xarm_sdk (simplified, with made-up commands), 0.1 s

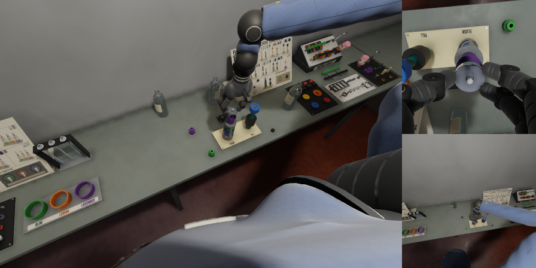R 591 -362 236, 3 1 -100, 7 100 1, 32, tips 0 -29 176, 15 26 178, -15 25 178. Base. Head -21 57. Camera 121 -33 890, 51 -19 -84, -36 -93 0
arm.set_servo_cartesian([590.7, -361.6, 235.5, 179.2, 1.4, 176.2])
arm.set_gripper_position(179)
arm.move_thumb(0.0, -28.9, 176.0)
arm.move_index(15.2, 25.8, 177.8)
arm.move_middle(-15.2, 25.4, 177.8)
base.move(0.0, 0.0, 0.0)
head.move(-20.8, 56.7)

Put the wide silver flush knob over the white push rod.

arm.set_servo_cartesian([590.4, -361.9, 234.1, 179.2, 1.4, 176.2])
arm.set_gripper_position(172)
head.move(-20.6, 56.7)
